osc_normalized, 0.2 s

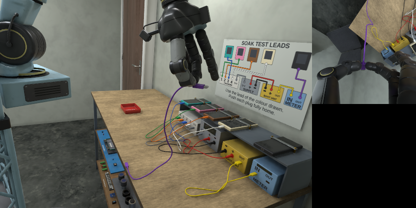R 257 -583 395, 13 -31 -94, 96 27 5, 8, tips 0 -18 158, 30 95 176, 0 13 161, -30 95 176. Base. Camera -140 -821 489, 71 63 -32, 68 -73 7

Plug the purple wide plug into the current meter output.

[0.146, -0.115, -0.213, 0.000, -0.001, 0.129, 1.00, 0.000, 0.000, 0.000, 0.000, 0.000, 0.000, 0.000, 0.000, 0.000, 0.000, 0.000, 0.000, 0.000, 0.000, 0.000]
